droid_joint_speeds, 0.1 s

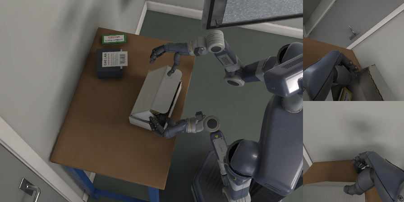R joints 3 41 -16 114 25 -88 46, 524 -18 1142, 23 66 -71, 97 -8 23, 69, tips 15 5 125, 21 89 126, 4 89 125, -13 90 121, -27 87 110. L joints -27 -7 -13 116 -80 -75 160, 465 154 1032, 99 -10 -6, -9 -99 9, 0, tips 16 -39 125, 23 -51 126, 4 -54 125, -12 -54 121, -28 -49 109. Torso joints 599. Base. Camera 135 659 2525, 23 -35 -91, -87 -50 -3

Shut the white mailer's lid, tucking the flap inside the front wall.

[-0.09, 0.44, -0.14, -0.34, 0.26, -0.43, -0.27, 0.23, -0.008, -0.018, 0.000, 0.000, 0.009, 0.000, 0.000, 0.000, 0.000, 0.000, 0.020, 0.000, 0.001, 0.014, -0.001, 0.00, 0.00, 0.00, 0.00, 0.00, 0.00, 0.00, 1.00, 0.000, 0.000, 0.000, 0.000, 0.000, 0.000, 0.000, 0.000, 0.000, 0.000, 0.000, 0.000, 0.000, 0.000, 0.000, 0.000, 0.000, 0.000, 0.00]
